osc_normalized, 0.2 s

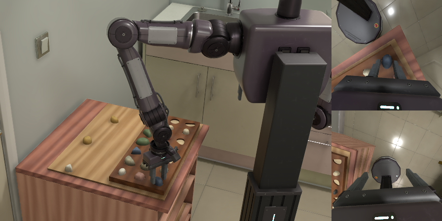R 373 -44 983, 0 0 -100, 0 -100 0, 110. L -2 394 853, 0 -1 -100, -49 87 -1, 37. Base. Camera -1308 551 1915, 85 -11 -51, -10 -99 5

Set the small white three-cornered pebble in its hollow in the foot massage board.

[0.000, 0.000, 0.000, 0.000, 0.000, 0.000, -1.00, 0.021, 0.082, 0.092, 0.015, 0.002, -0.015, 0.33, 0.000, 0.000, 0.000]
